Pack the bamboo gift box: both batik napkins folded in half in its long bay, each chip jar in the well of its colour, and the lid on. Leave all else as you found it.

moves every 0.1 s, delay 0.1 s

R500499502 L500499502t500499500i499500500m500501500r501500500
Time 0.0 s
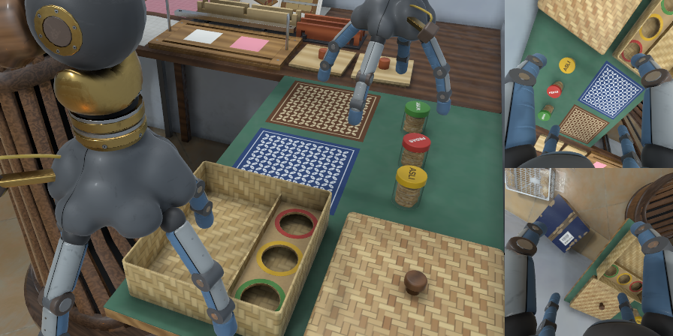C537 R470600336500600500555500584195t500390679i609500679m500609679r391500679e371538371 L556600443500600500445500416195t500610679i610500679m500390679r390500679e530538544

R502498508500502500500t500506500i494500500m500494500r506500500 L498499503500505500500t500494500i494500500m500506500r506500500
R506498517500504500500t500512500i489500500m500489500r511500500 L496498506500512500500t500489500i488500500m500512500r512500500
R511498528500507500500t500511500i489500500m500489500r511500500 L494498509500520500500t500489500i489500500m500511500r512500500
R514497537500509500500t500508500i489500500m500489500r511500500 L493498512500526500500t500492500i489500500m500511500r511500500e508492511
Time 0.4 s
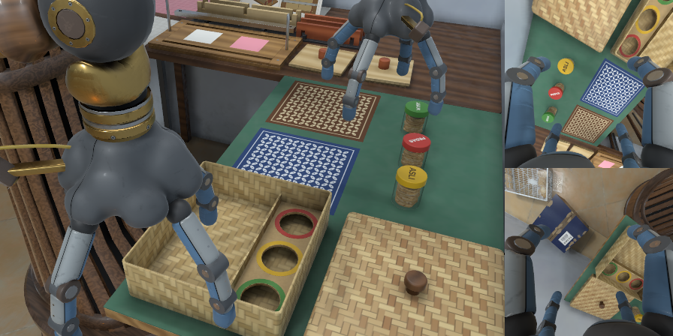C537 R473600343500600500560500580178t500402679i599500679m500599679r401500679e373540373 L555600444500600500432500427177t500599679i598500679m500402679r402500679e531537546

R516496541499510500500t500505500i489500500m500489500r511500500 L492497513500530500500t500494500i489500500m500511500r511500500e510490512
R518497543500511500500t500505500i489500500m500489500r511500500 L492497514500531500500t500495500i489500500m500511500r511500500e510489513
R518498543500511500500t500506500i489500500m500489500r511500500 L491497513500531501500t500494500i489500500m500511500r511500500e509489512
R517497542500511500500t500507500i489500500m500489500r511500500e518509510 L491497512500531501500t500493500i489500500m500511500r511500500e510489511
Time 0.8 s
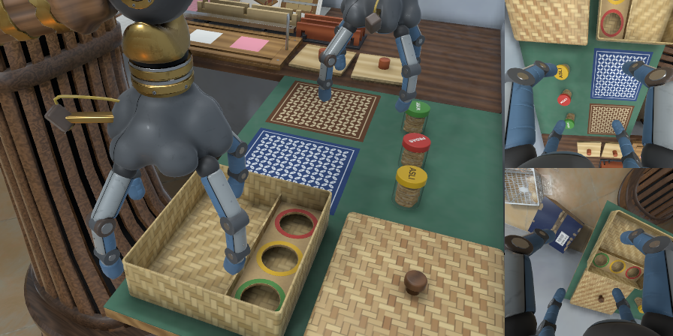C537 R480599361500600500572500569156t500409679i585500679m500585679r415500679e379547380 L551599450501600500406501466156t500591679i585500679m500415679r415500679e535533553

R517497542500511500500t500508500i489500500m500489500r511500500e516498496 L491497512500531501500t500492500i489500500m500511500r511500500e510488511
R517497542500510500500t500509500i489500500m500489500r511500500e515490487 L491497512500531500500t500491500i489500500m500511500r512500500e510487511
R516497542501510500500t500509500i489500500m500489500r511500500e517488485 L491497513500531500500t500491500i488500500m500512500r512500500e510487510
R516497542501511500500t500509500i488500500m500488500r512500500e520490489 L491497513501532501500t500491500i488500500m500512500r512500500e510486510
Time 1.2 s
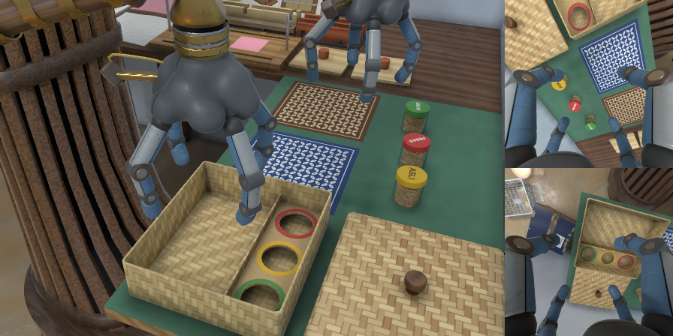C537 R488598379500600499583500556132t500420679i572500679m500571679r428500679e385545377 L547598455501600500401501514131t500580679i571500679m500429679r430500679e539528559

R517497542501511500500t500509500i488500500m500488500r512500500e523491491 L491497513500532501500t500491500i488500500m500512500r512500500e510485509
R517497542501510500500t500509500i488500500m500488500r512500500e525494496 L491497512500531500500t500491500i488500500m500512500r512500500e510485509
R517497543501510500500t500511500i488500500m500488500r512500500e527494496 L491497512500531500500t500489500i489500500m500511500r511500500e510485508
R517496542500511499500t500512500i494500500m500494500r506500500e528499502 L490496513500531501500t500488500i494500500m500506500r506500500e510484507
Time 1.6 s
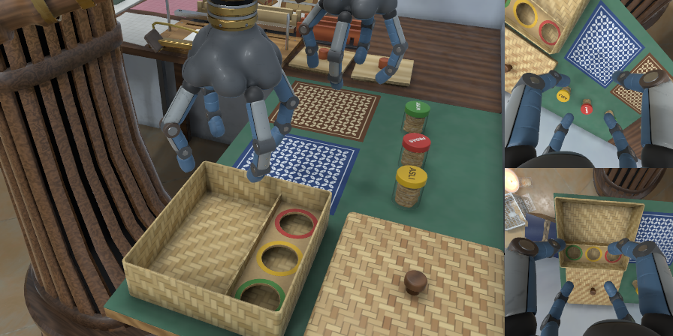C537 R494597395499600500590501544109t500431679i559500679m500559679r441500679e392542375 L544597459501600500416501554108t500569679i558500679m500442679r442500679e542523563

R517497541500511499500t500512500i495500500m500495500r505500500e529497503 L491497512500531501500t500488500i496500500m500504500r504500500e509483507
R516498542501511500500t500501499i497500499m500497499r503500499e530497504 L491497512501531500500t500499499i497500499m500503499r503500499
R516497541501511500500t500506498i488500497m500488497r512500497e530500509 L491497512500531500500t500494498i488500497m500512497r512500497
R515497540500510499500t500504500i499500500m500499500r501500500e530497507 L491497512500530501500t500496500i499500500m500501500r500500499
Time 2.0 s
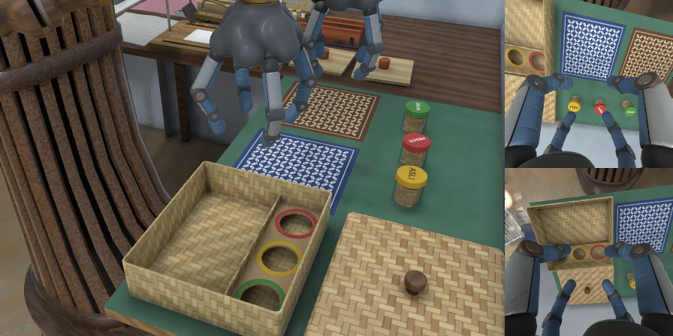C537 R503596415499600500597501525089t500441678i550500678m500550678r450500678e408542378 L540596465501600500455501589088t500558678i550500678m500450678r451500678e547513569

R513497534500508499500e527494503 L492497510500525500500r497500501
R510498526501506499500t500503501i505500501m500505501r495500501e521498505 L493498508501519500500t500497500
R505499515501504499500 L495498504501512500500t500498500
hold
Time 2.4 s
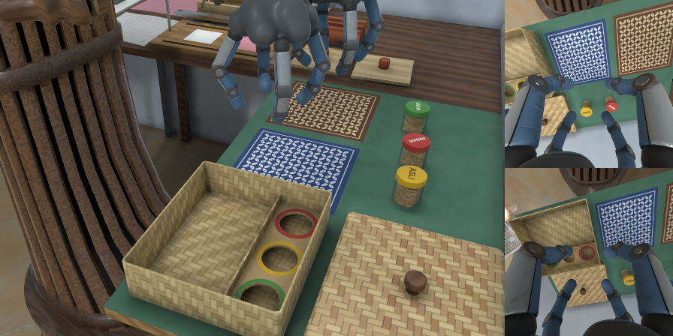C537 R508595427500600500599500516085t500447679i551500679m500551679r449500679e415540379 L538595468500600500483500599085t500553678i551500679m500449679r448500679e549509570

R499499500 Lm500499500
R499499500500500500500
hold
hold
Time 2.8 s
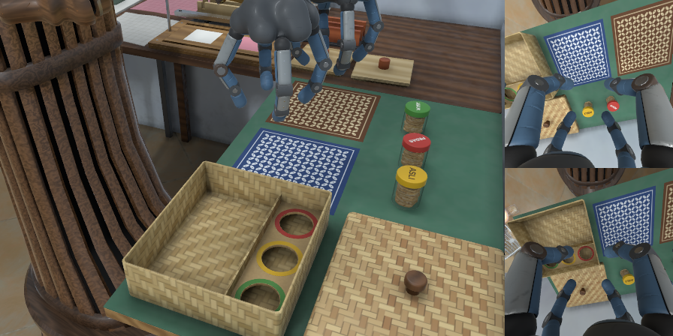C537 R508595427500600500599500515085t500448679i552500679m500552679r448500679e417541380 L537595468500600500485500599085t500553679i552500679m500448679r448500679e549508570

hold
R498499500
R497499500 L498499500
hold
R498499500
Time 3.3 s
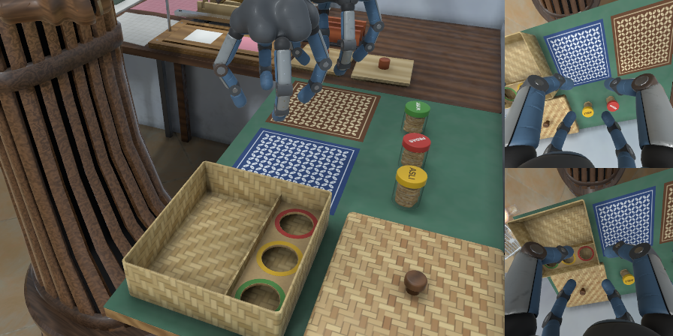C537 R508595427500600500599500515085t500448679i552500679m500552679r448500679e416541380 L537595468500600500484500599085t500553679i552500679m500448679r448500679e549508570

hold
hold
B499499501
B491496510
B477491524
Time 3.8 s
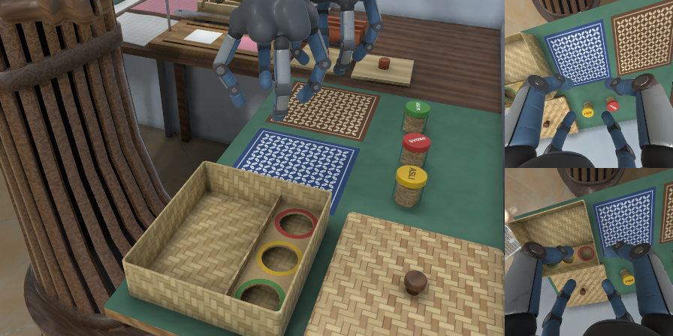C537 R508595428500600500599500515085t500448679i552500679m500552679r448500679e416541380 L537595469500600500484500599085t500552679i552500679m500448679r448500679e549508570

L496497502499500500500 B464485538
B454480547
B450477552
B451478551
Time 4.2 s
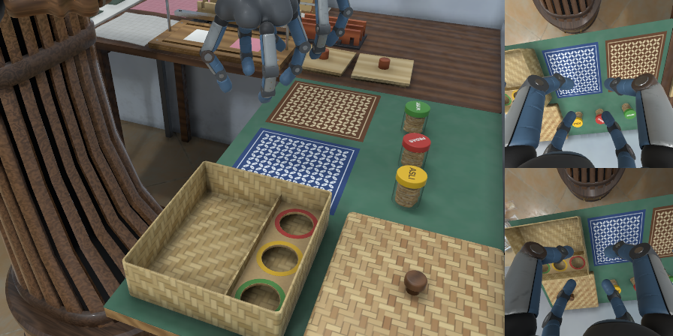C537 R499595445500600500596500527085t500448679i552500679m500552679r448500679e414541385 L523595489500600500472500596085t500552679i552500679m500448679r448500679e527508589

B458481545
B469487534
B484493519
hold
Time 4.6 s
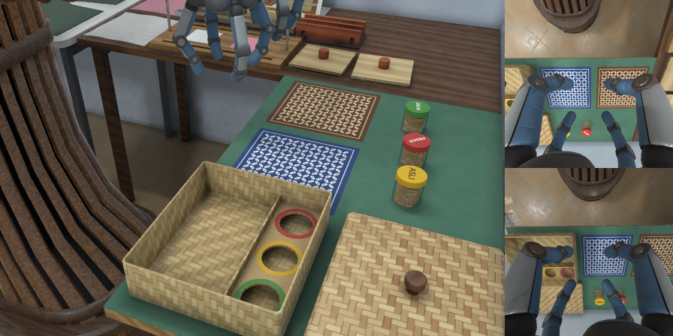C537 R487595459500600499592500539085t500448679i552500679m500552679r448500679e412541391 L506595506501600499460501592085t500552679i552500679m500448679r448500679e493509609

hold
hold
hold
hold
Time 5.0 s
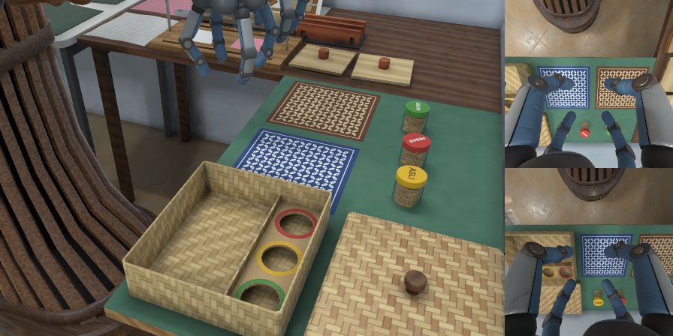C537 R490596459500600500592501539085t500448679i552500679m500552679r448500679e412541391 L509596506500600500460500592085t500552679i552500679m500448679r448500679e494508608

hold
hold
hold
hold
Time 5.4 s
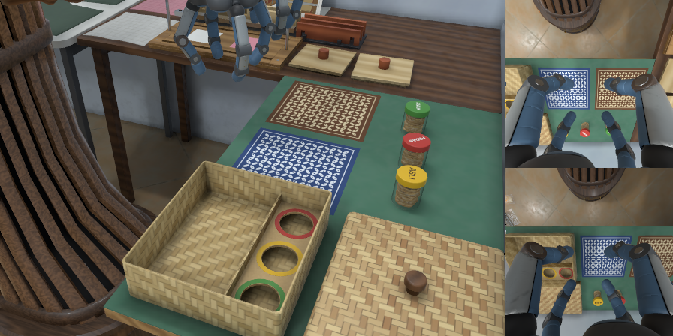C537 R488595459500600500592500539085t500448679i552500679m500552679r448500679e412541391 L507595507500600500460500592085t500552679i552500679m500448679r448500679e493508609

hold
R498501500 L498500500
R497504500e501505500 L497504500e501506499
R498511500e502512500 L498511500e501513498
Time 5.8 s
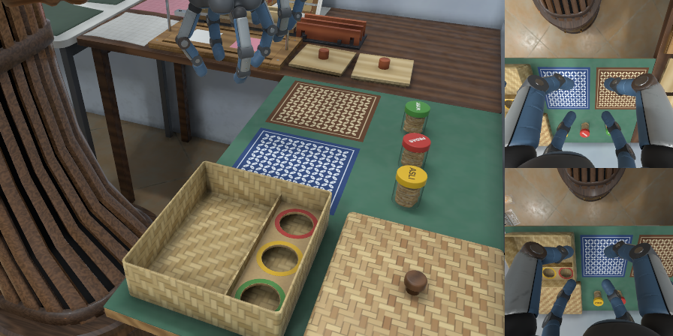C537 R489596459500600500592500539085t500448679i552500679m500552679r448500679e412541391 L507596506500600500460500592085t500552679i552500679m500448679r448500679e493508609

R499517500e502518501 L499517500e501519498
R499522500e501520501 L500522500e500522498
R499525500e500521501 L499526500e500523498
R499523500e501521501 L499523500e500522498
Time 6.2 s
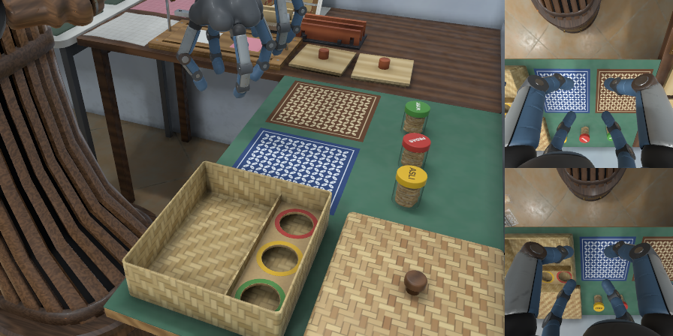C537 R489606459500600500592500539085t500448679i552500679m500552679r448500679e411551391 L507606507500600500460500592085t500552679i552500679m500448679r448500679e493518609

R499521500e501521501 L498520500e500522498
R498520500e501520500 L498520500e500521498
R498519500e502519500 L499519500e501520498
R499519499e502519500 L499518500e501520498
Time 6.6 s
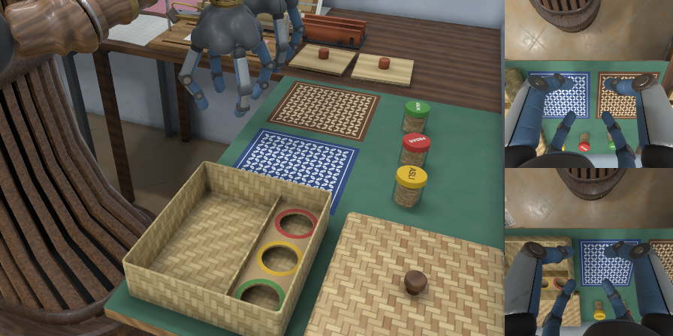C537 R488615460500600500592500539085t500448679i552500679m500552679r448500679e411560391 L507615507500600500460500592085t500552679i552500679m500448679r448500679e493528609

R499519499e502520500 L499519499e501520498
R499519500e502520500 L499519499e501521498
R499520500e502520501 L499520500e501521498
R499520500e501520501 L499520500e500521499
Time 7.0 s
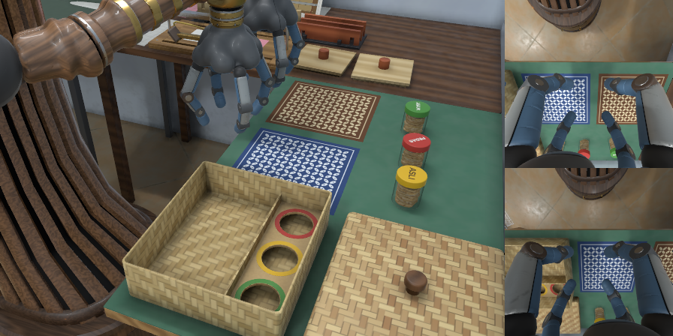C537 R489623459500600500592500539085t500448679i552500679m500552679r448500679e411566391 L507623506500600500460500592085t500552679i552500679m500448679r448500679e493534609

R499519500e501520501 L499519500e500520498
R499518500e502519500 L498518500e501519498
R499518500e502519500 L498517500e501519499
R499515500e503518499 L499515500e501518499
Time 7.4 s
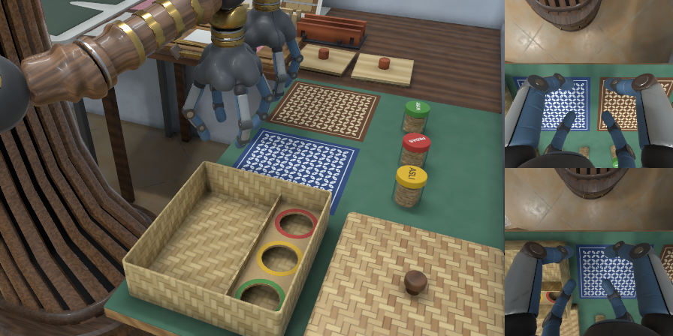C537 R489633459500600500592500539085t500448679i552500679m500552679r448500679e411577391 L507633506500600500461500592085t500552679i552500679m500448679r448500679e493545609

R499509500e503514499 L500509500e502514499
R499503500 L499503500
hold
hold
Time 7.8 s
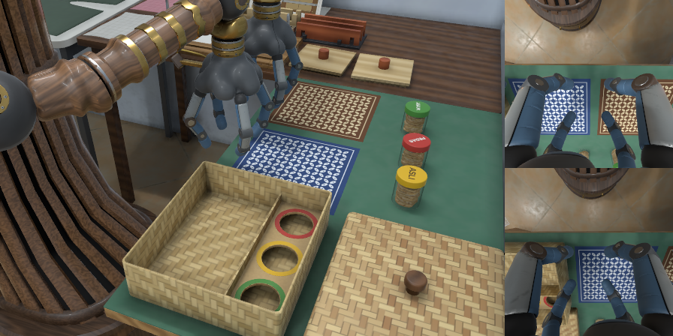C537 R489635460500600500592500539085t500448679i552500679m500552679r448500679e412581391 L507635506500600500460500592085t500552679i552500679m500448679r448500679e493549609

hold
hold
R497509502 L494508493
R494518504501500501500 L488518486501500501500
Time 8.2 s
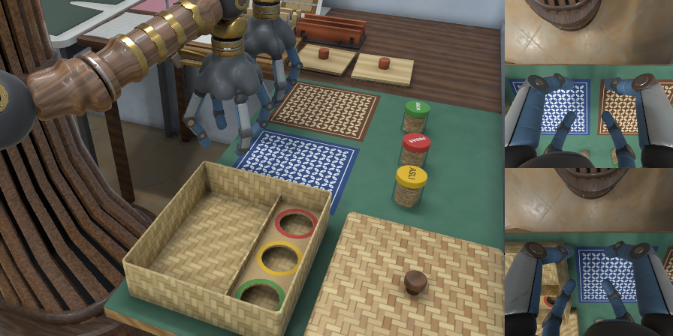C537 R488637460500600500592500539085t500448679i552500679m500552679r448500679e411582391 L506637505500600500460500592085t500552679i552500679m500448679r448500679e493550608

R492527506501500502500 L483527480501500502500
R492533506501500503500 L482532478501501503500
R495534504502500503500 L487534485501501502500e498517477
R497532502 L494532494501500501500e497513485
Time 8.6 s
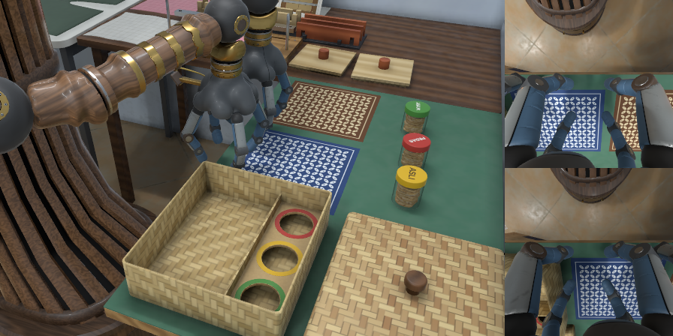C537 R486648462496600501592503539085t500448679i552500679m500552679r448500679e409585394 L500648498496600502461497592085t500552679i552500679m500448679r448500679e493556600

R499524500 L498524499e496510493
R499515500500500500500 L499515500
R499506500 L499507500
R498503501
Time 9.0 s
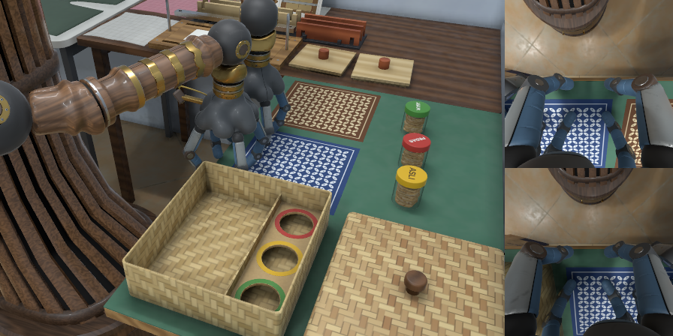C537 R486657462495600502592504539084t500448679i552500679m500552678r448500678e407587396 L500657497496600502461497592084t500552679i552500679m500448678r448501679e491560596

L499503501500500501500
hold
hold
R492502503m500501501 L492502504r499499501
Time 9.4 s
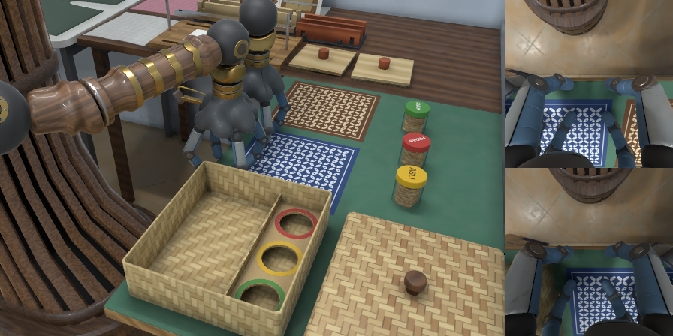C537 R486657462496600502592503539085t500448679i552500679m500552678r448500678e407587396 L500657497496600501461497592084t500552679i552500679m500448678r449501678e491560596

R485502507r499500501e495502499 L485502507m499499501r498499501
R480502510 L479502510
R477502512r504496501 L477502511r503505500
R477503512m502499500 L476502512r505507500
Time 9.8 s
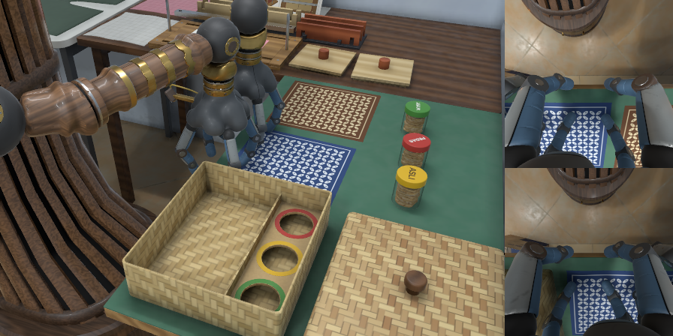C537 R479657465497600501592502539086t500448679i552500679m499553679r443505679e403589396 L494657500497600501461498592087t500552679i552500679m497445679r444496679e489561600

R478503512r507494500 L478503512m503503500r505506500
R478503511m501499500r509493500 L479503511m504503500r505505500
R480503510502500502500r510492499 L481502510m505505500e498500504
R487503507r511491499 L487502506m506506499r503504500
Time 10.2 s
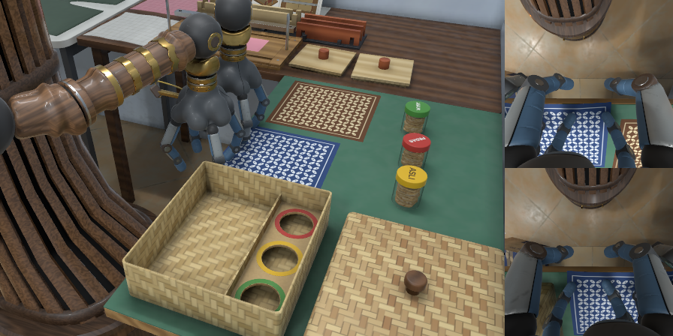C537 R472657469497600501592502540085t500448679i552500679m500553679r443504680e399591396 L486657504497600501461498592088t500552679i552500679m498445679r448500679e486562605

Rr511491499 L494502503m505506499
Rr510492499 Lm505506499
Lm500501500
Rr505496499 Lm498498500
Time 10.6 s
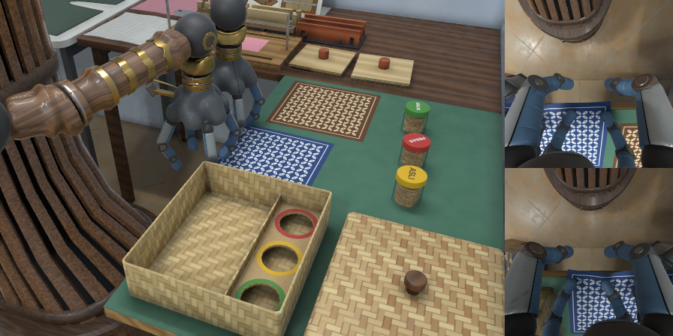C537 R471657470497600501592502540086t500448679i552500679m499553679r451497679e399591396 L485657505497600501461497592082t500552679i552500679m503450678r448499679e487562605

Lr502504500
Rm502498500r501499499 Lm498498500
R497501501499500500500m503498500r499500500 L497501501500499499500
R496500501498500496500r498502500 L497500501498499496500m498498501
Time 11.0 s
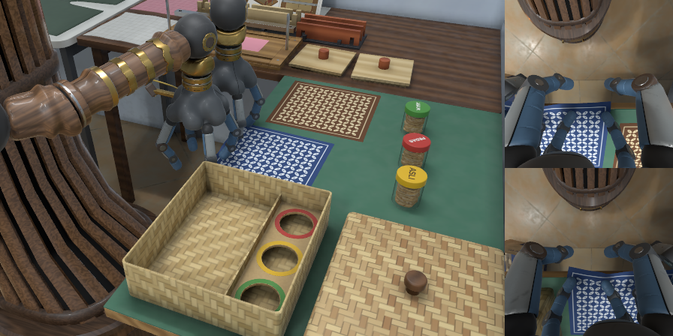C537 R471657470498600502592502539086t500448679i552500679m498553679r453495678e398591396 L485657505498600502461498592084t500552679i552500679m501449678r449501679e487562605

R496500500496500492500r496504501 L498500502496499493500
R497500499495500490500r496504501 L498500502495500489500r500501500
R497502499494500487500m499500500r496502500 L498502503495500486500m501500500r498498500
R497504499494500485500m499501500r498501500 L499504503494500485500r498497500
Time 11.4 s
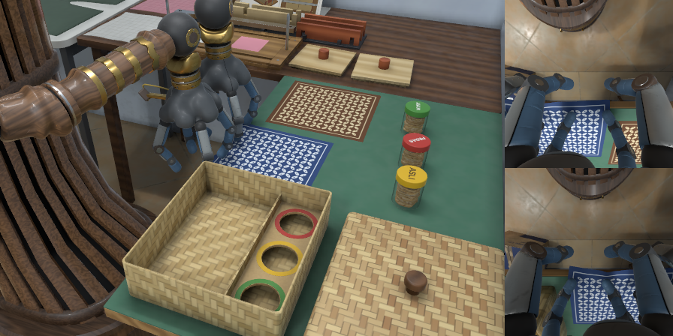C537 R470658470513599495591490539084t500448679i552500679m501551679r449500679e394591394 L485658506513599495461510592086t500552679i552500679m499447679r449503679e483563610

R497505499494500484500m499501500 L498505502493500484500
R497505499493500484500 L498505502493500484500m500501500
R496506499493500484500 L498506502493500484500
R497506498493500484500 L499506503494500483500
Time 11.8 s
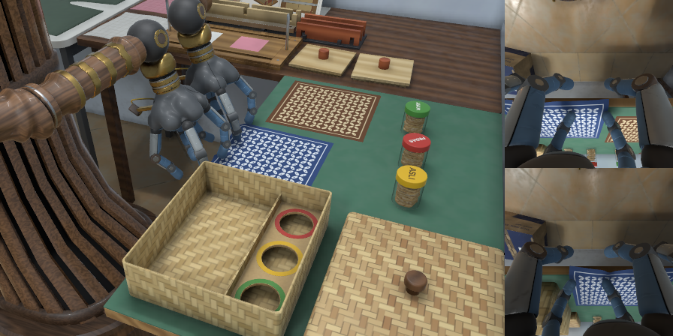C537 R470660469534593486588474541085t500448679i552500679m500552679r448500679e391590391 L485660506533593486465526590085t500552679i552500679m500447679r448500679e478566614

R497506499494500484500 L498506503494500484500
R497506499494500485500 L498506502494500484500
R503505497495499488500 L504504499495500487500
R512503493497499492500 L513502495497500492500
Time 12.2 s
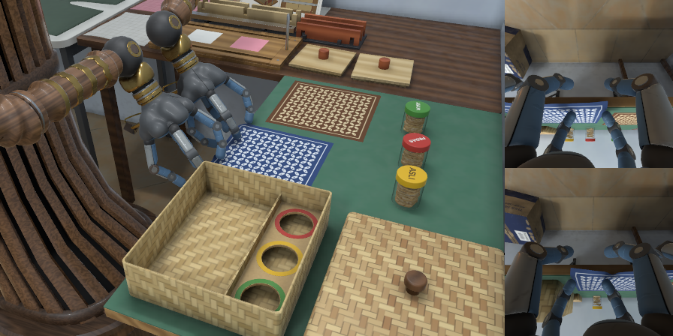C537 R471662468556580478579458545085t500448679i552500679m500552679r448500679e390590390 L487662506556580478474542587085t500552679i552500679m500448679r448500679e470572617

R518502491498500496500 L519502493498500496500
R520501491t500501500r501500500 L519502492i499500500m500501500r501500500
R513499495500500499500t500506500i495500500m500495500r505500500 L513499494t500495500i495500500m500506500r505500500e507497495
R503496498 L504495497
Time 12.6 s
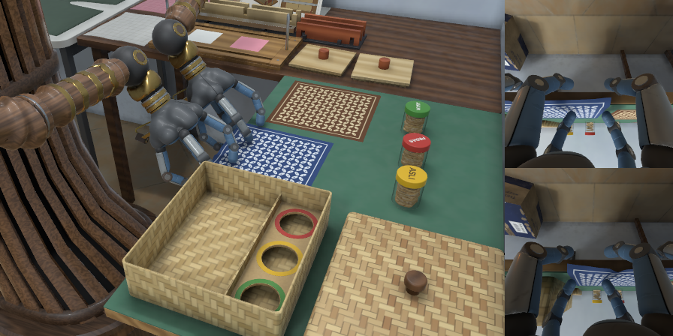C537 R479663464559578477577456545082t500450679i551500679m500551679r450500679e391589390 L495663503558578477475544586082t500551679i550500679m500450679r449500679e472572616

R498494500t500506500i495500500m500495500r505500500 L498494500500500499500t500495500i495500500m500506500r505500500
R497494500t500506500i495500500m500495500r505500500 L497494501t500496500i495500500m500506500r505500500
R497494501t500506500i495500500m500495500r505500500 L497495501t500496500i495500500m500506500r505500500
R497495501t500506500i495500500m500495500r505500500 L498495501t500496500i495500500m500506500r505500500
